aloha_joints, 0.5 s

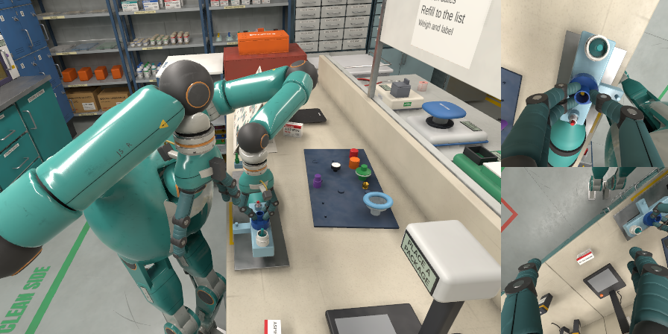R joints 104 70 -52 104 116 -115 -24, 383 -214 325, 0 0 -100, 0 100 0, 126, tips 0 -75 146, 12 74 147, -12 74 147. L joints 110 45 -84 119 -78 79 -37, 338 36 124, 2 2 -100, -66 -75 -3, 10, tips 0 13 145, 12 -13 146, -12 -14 146. Torso joints 481. Base. Camera 671 -517 694, -45 71 -54, 86 51 -5
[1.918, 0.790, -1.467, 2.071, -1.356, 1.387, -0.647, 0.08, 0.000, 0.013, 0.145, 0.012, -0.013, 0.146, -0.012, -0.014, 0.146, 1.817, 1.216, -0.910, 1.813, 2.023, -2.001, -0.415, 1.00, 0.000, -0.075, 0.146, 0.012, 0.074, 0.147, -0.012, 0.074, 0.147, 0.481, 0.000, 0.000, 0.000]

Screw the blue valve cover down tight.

[1.860, 0.806, -1.404, 2.093, -1.395, 1.418, -1.505, 0.00, 0.000, -0.021, 0.123, 0.012, 0.014, 0.132, -0.012, 0.013, 0.132, 1.816, 1.216, -0.910, 1.812, 2.022, -2.001, -0.417, 1.00, 0.000, -0.075, 0.146, 0.012, 0.074, 0.147, -0.012, 0.074, 0.147, 0.481, 0.000, 0.000, 0.000]
